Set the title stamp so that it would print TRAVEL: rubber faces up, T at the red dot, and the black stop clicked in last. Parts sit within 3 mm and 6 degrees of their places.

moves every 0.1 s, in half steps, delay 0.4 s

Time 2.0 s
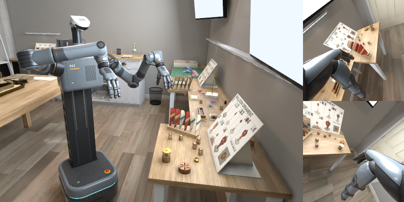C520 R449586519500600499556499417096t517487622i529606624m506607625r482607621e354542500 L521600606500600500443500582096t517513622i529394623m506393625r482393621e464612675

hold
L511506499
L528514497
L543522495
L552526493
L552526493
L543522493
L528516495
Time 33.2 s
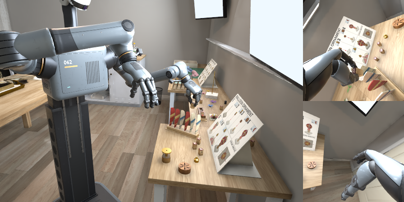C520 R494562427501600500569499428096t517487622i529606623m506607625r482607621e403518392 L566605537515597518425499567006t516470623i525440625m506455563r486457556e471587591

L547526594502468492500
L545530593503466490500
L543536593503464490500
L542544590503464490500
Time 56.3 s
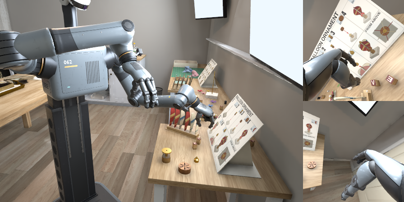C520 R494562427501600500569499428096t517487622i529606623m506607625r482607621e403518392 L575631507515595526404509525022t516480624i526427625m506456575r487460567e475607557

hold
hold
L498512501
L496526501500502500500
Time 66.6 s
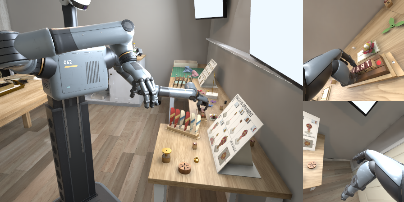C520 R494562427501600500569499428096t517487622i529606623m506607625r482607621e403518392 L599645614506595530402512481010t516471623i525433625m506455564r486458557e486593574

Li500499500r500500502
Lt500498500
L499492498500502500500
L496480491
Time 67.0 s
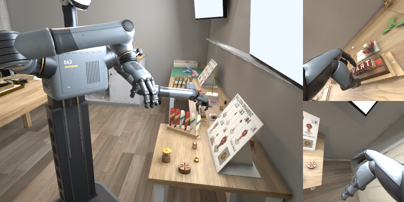C520 R494562427501600500569499428096t517487622i529606623m506607625r482607621e403518392 L599645615506595530402512481025t517484623i526428625m506456572r487460565e486593574

L491468479499506502500
L488456461499508502500
L489446443499512502500
L491442427499516504500
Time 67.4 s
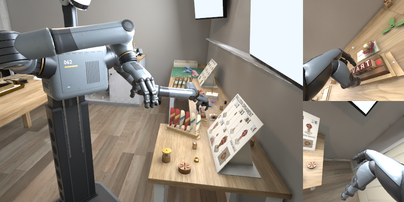C520 R494562427501600500569499428096t517487622i529606623m506607625r482607621e403518392 L599644614506595530402512482023t517481624i526427625m506456574r487460567e485594574

L495446414496518505500
L497450406496518507500
L498454402496520507500
L499456398496520505500
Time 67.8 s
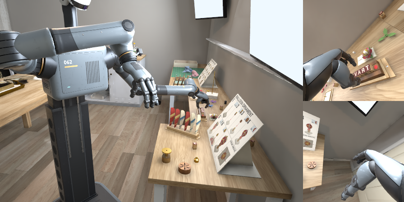C520 R494562427500600500569499428096t517487622i529606623m506607625r482607621e403518393 L597634604507595530401511489022t517481624i526427625m506456574r487460567e480595576

L499458398495522503500e511496497
L499460398495524503500
L499464396497524503500
L500466394498524501500
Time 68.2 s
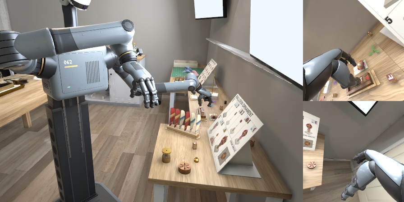C520 R494562427500600500569499428096t517487622i529606623m506607625r482607621e403518393 L596624584507596527400507503022t517481624i526427625m506456574r487460567e480596575

L502468395498526501500
L501472397498528499500
L500476394501530498500
L498480392501530498500
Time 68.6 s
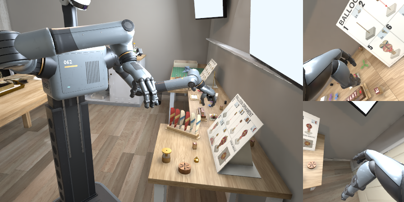C520 R494562427501600499569499428096t517487622i529606623m506607625r482607621e403518393 L595616561510597523402505520022t517481624i526427625m506456574r487460567e484595573

L496488393501532496500
L487498395501534496500
L473512399501534496500
L459528408499534496500
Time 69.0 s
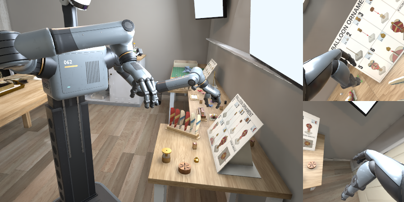C520 R494562427501600500569499428096t517487622i529606623m506607625r482607621e403518392 L596610538515597521409506540022t517481624i526427625m506456574r487460567e489595569

L445542421499532496500
L436554437500530494500
L431564450502526494500
L428570462501522496500
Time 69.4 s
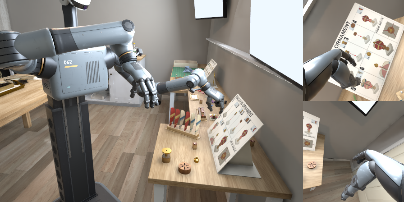C520 R494562427500600500569499428096t517487622i529606623m506607625r482607621e403518392 L592611516523596518422507562022t517481624i526427625m506456574r487460567e489596566

L432570469501520498500
L440566475501518498500
L451556481501514498500
L466546487500510500500
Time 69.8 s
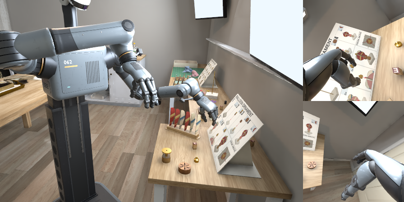C520 R494562427501600500569499428096t517487622i529606623m506607625r482607621e403518392 L578624503530595513437509577022t517481624i526427625m506456574r487460567e479601568

L479532492500508500500
L492516498
L498504499
hold
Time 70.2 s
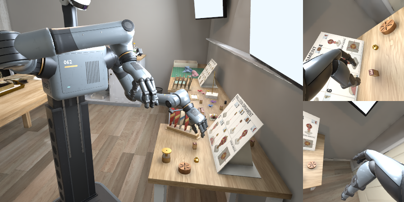C520 R494562427501600500569499428096t517487622i529606623m506607625r482607621e403518392 L566637497533594510447510584022t517481624i526427625m506456574r487460567e470603570

hold
hold
L498512499498498499500
L496526499
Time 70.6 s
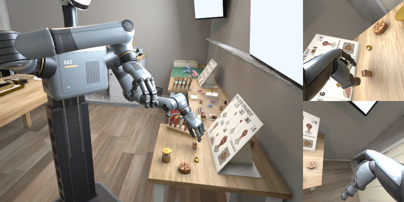C520 R494562427501600500569499428096t517487622i529606623m506607625r482607621e403518392 L564640497533594509449510585022t517481624i526427625m506456574r487460567e470603570

L496536499
L496538499
L498532499
L498524499
L498514499
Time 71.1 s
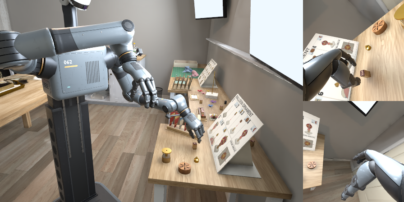C520 R494562427501600500569499428096t517487622i529606623m506607625r482607621e403518392 L564644496533594509448510585022t517481624i526427625m506456574r487460567e468604569

hold
hold
hold
Lt500495500i500504500
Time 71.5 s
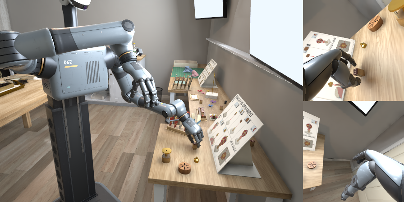C520 R494562427501600500569499428096t517487622i529606623m506607625r482607621e403518392 L564650496533594509448510585022t517481624i526427625m506456574r487460567e467605568

hold
Lt500495500i500504500
Lt500496500i500504500
Lt500496500i500504500
Lt500496500i500504500
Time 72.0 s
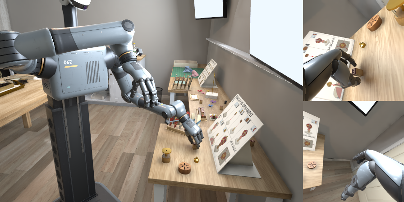C520 R494562427501600500569499428096t517487622i529606623m506607625r482607621e403518392 L563650496533594509448510585019t517478624i526429625m506456574r487460567e467605568

Lt500496500i500504500
Lt500496500i500504500
Lt500495500i500504500
Lt500498500
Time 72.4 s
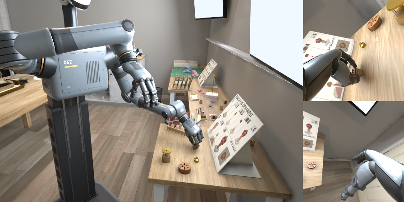C520 R494562427501600500569499428096t517487622i529606623m506607625r482607621e403518392 L563650496533594509448510585012t517473624i525433625m506456574r487460567e467605568

Lt500496499i500504499r500500499
Lt501491497i499509497m500500497r500500497
Lt501487496i499512496
Li499512496m500500497r500500497
L500498500t502487496i499513495m500500497r500500497
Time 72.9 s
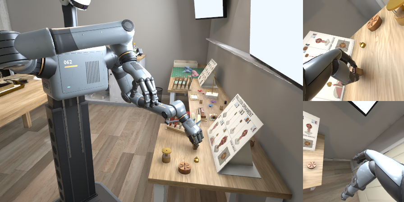C520 R494562427501600500569499428096t517487622i529606623m506607625r482607621e403518392 L563650496533594509448510585007t517470624i525437625m506456574r487460567e467605568

L500492500m500500497r500500497
L500486500m500500497r500500497
L500482500i499513496m500500497r500500497
L500480500
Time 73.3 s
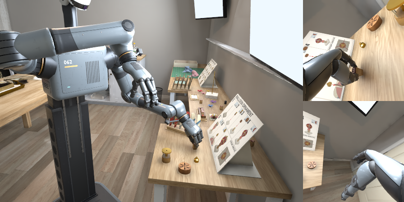C520 R494562427501600500569499428096t517487622i529606623m506607625r482607621e403518392 L564650496533594509448510585004t516468623i525438625m506456571r487460563e467605568

L500480500t503488497m500500497r500499498
L500486500
L500494500
Lm500499498r500499499
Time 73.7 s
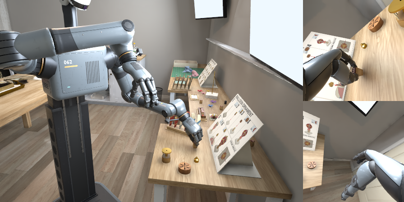C520 R494562427501600500569499428096t517487622i529606623m506607625r482607621e403518392 L564647496533594509448510585004t516468623i525438625m506456567r487460559e467605569

hold
hold
L500474506502492501500
L500448515505484504500
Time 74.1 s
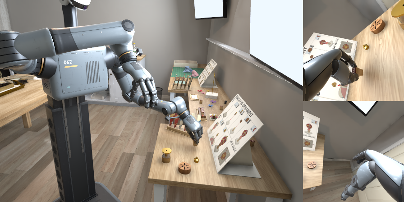C520 R494562427501600500569499428096t517487622i529606623m506607625r482607621e403518392 L564645496533594509448510585005t516468623i525438625m506456564r487458557e468604569

L501428525509480505500
L503418534511476505500
L505412543515474506500
L505410549517472507500
L509414558515470504500
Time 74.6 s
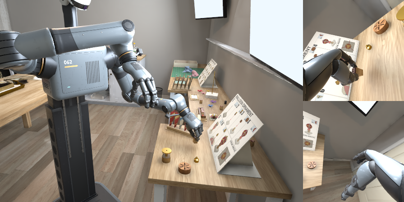C520 R494562427501600500569499428096t517487622i529606623m506607625r482607621e403518392 L564638499531594513442508581005t516468623i525438625m506455563r487458557e469604569

L511420567514470504500
L514434578512468501500t504487496r500499499
L519448588509466498500
L524464596505466495500
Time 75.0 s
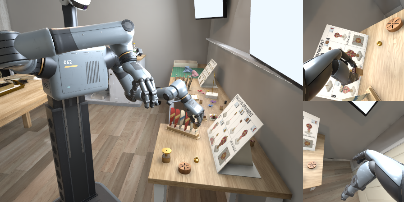C520 R494562427501600500569499428096t517487622i529606623m506607625r482607621e403518392 L564619509523593528427498568005t516468623i525438625m506455563r487458557e475602569

L527480601504468493500
L528494603500468492500
L528504603498468491500
L528514601496470491500
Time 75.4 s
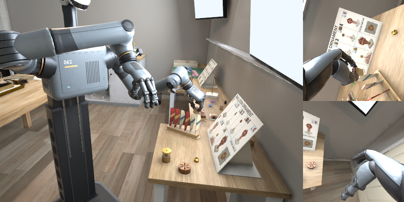C520 R494562427501600500569499428096t517487622i529606623m506607625r482607621e403518392 L568606527515591539413494548005t517468623i525438625m506455563r486457556e478600571

L530522602494472490500
L530526602492474490500
L529530599492474490500
L529532597494476492500
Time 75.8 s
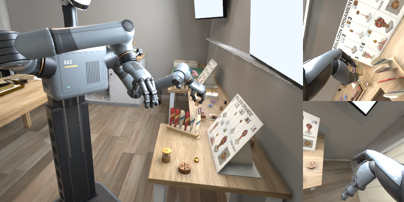C520 R494562427501600500569499428096t517487622i529606623m506607625r482607621e403518392 L573604546511590541404499529005t517468623i525438625m506455563r486457556e475599574

L532532596494478492500
L532534596494480492500
L532536596493482494500
L534538594493486494500
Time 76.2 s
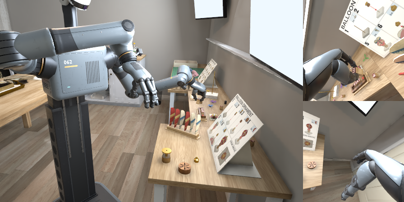C520 R494562427501600500569499428096t517487622i529606623m506607625r482607621e403518392 L580611571509592538400507506005t517468623i525438625m506455563r486457556e471600575

L535540592493490494500
L534544590
L535544586497498495500
L533544575
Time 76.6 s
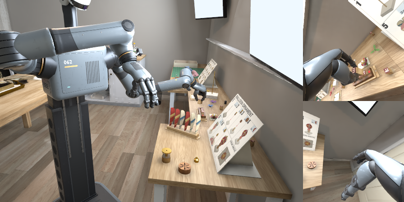C520 R494562427501600500569499428096t517487622i529606623m506607625r482607621e403518392 L586617589507594535401511493005t517468623i525438625m506455563r486457556e473599576

L530542564499502498500
L522534548501502498500
L516524531501498498500
L508512515
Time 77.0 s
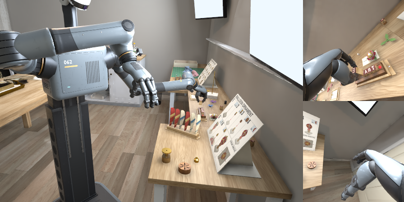C520 R494562427501600500569499428096t517487622i529606623m506607625r482607621e403518392 L595628611508595531402513487005t517468623i525438625m506455563r486457556e480594578

L503502503
hold
hold
L500502500
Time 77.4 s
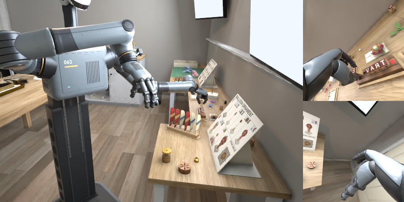C520 R494562427501600500569499428096t517487622i529606623m506607625r482607621e403518392 L599634621508595530402513486005t517468623i525438625m506455563r486457556e485591578

L502504499500492500500
L505508495500486500500
L504510495499486502500
L503510497
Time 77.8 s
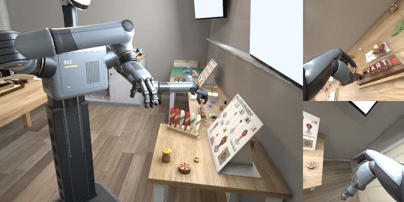C520 R494562427501600500569499428096t517487622i529606623m506607625r482607621e403518392 L599635621509595531402514486005t517468623i525438625m506455563r486457556e485591578

L500510500
L500512500
L500512500
L500510500
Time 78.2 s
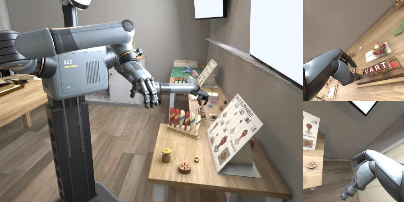C520 R494562427501600500569499428096t517487622i529606623m506607625r482607621e403518392 L600637620506595531403513478005t517468623i525438625m506455563r486457556e488591575

L498510499
L498510499
L500510500
L500510500
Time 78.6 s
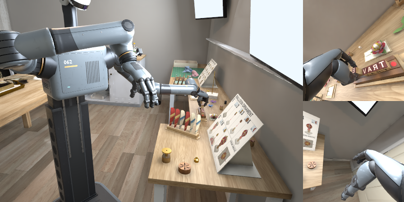C520 R494562427501600500569499428096t517487622i529606623m506607625r482607621e403518392 L600639620506595531403513478005t517468623i525438625m506455563r486457556e488591574

L500512500t503488497i499514495
L500512500
L500510500
L500512500
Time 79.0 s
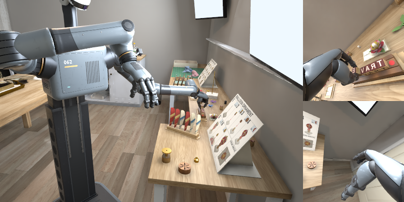C520 R494562427501600500569499428096t517487622i529606623m506607625r482607621e403518392 L600641620506595531403513478005t517468623i525438625m506455563r486457556e489592574

L501510498
L499508496
L499504496
L499504498
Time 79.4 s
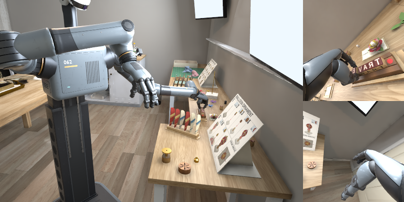C520 R494562427501600500569499428096t517487622i529606623m506607625r482607621e403518392 L600643620506595531403513478005t517469624i525439625m506455563r486457556e489592573

hold
hold
L500504500t502492498i499509497
Lt501498500i500502500
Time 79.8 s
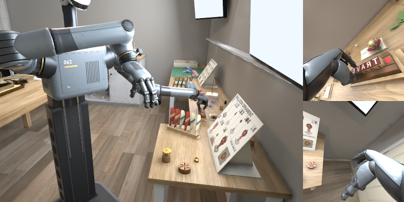C520 R494562427501600500569499428096t517487622i529606623m506607625r482607621e403518392 L600645620506595531403513478005t517469624i525439625m506455563r486457556e489592573

Lt500501500i500499500
Lt500502500i500499500
Lt500503500i500499499
Lt501503500i500498500
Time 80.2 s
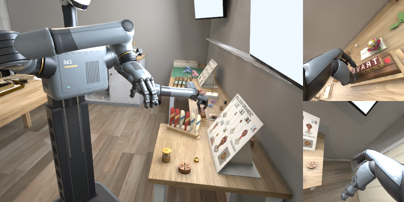C520 R494562427501600500569499428096t517487622i529606623m506607625r482607621e403518392 L600645619506595531403513478005t517469624i525438625m506455563r486457556e489592573

Lt501509500i501493500m500501503r500501502
Lt501513500i501491500m500501507r500501505
Lt502514500m500501508r500500506
Lt501513500m500500506r500501505
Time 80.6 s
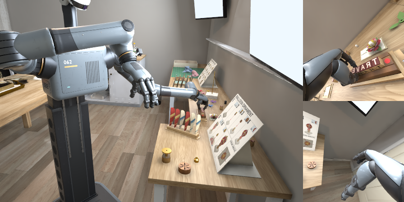C520 R494562427501600500569499428096t517487622i529606623m506607625r482607621e403518392 L600645619506595531403513478008t516470623i525436625m506455563r486457556e489592573

Lt500502500m500500505r500501505
Lt499497500
Lr500501503
hold
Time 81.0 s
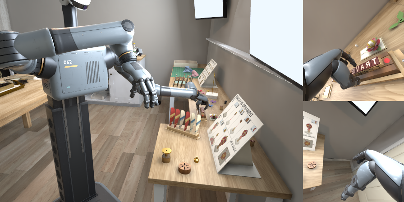C520 R494562427501600500569499428096t517487622i529606623m506607625r482607621e403518392 L600645619506595531403513478023t517482623i526427625m506457571r487458561e489592573

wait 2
L500496500
L500486500
L500476500
L500464500
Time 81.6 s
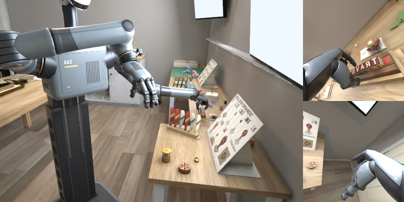C520 R494562427501600500569499428096t517487622i529606623m506607625r482607621e403518392 L600645619506595531403513478022t517481623i526427625m506457574r487460566e489592573

L500454500
L500444500
L500442500
L500448500
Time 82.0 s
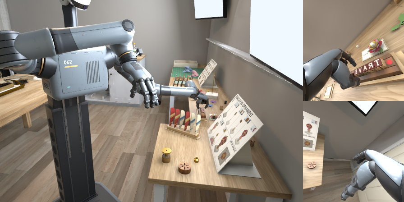C520 R494562427501600500569499428096t517487622i529606623m506607625r482607621e403518392 L600641619506595531403513478022t517481623i526427625m506457574r487460566e488592574

L499462502
L499480502
L500494500
hold
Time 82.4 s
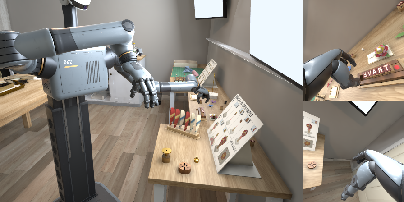C520 R494562427501600500569499428096t517487622i529606623m506607625r482607621e403518392 L600629619506595531403513478022t517481623i526427625m506457574r487460566e487591577

hold
hold
L505492497503504497500
L517476492505510489500e492496512
L529456483509520482500e488492522
